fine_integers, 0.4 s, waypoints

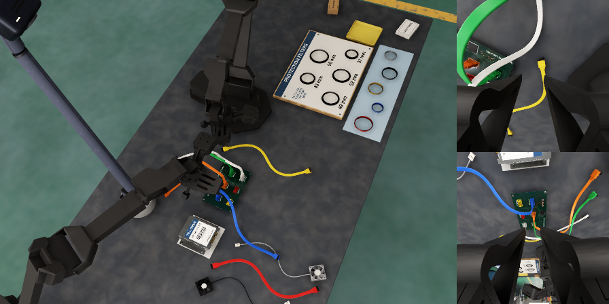R 199 108 167, -2 39 -92, -99 -11 -2, 19. L 125 294 76, 7 -2 -100, -53 84 -5, 29. Camera 643 -285 1234, -35 40 -85, 82 57 -7
19911,10813,16652,-21127,18883,4026,1914,12461,29397,7598,-8595,29559,-562,2945

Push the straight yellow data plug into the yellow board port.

19914,10805,16633,-20982,18910,4015,1908,11186,29580,6670,-10044,29644,108,2932
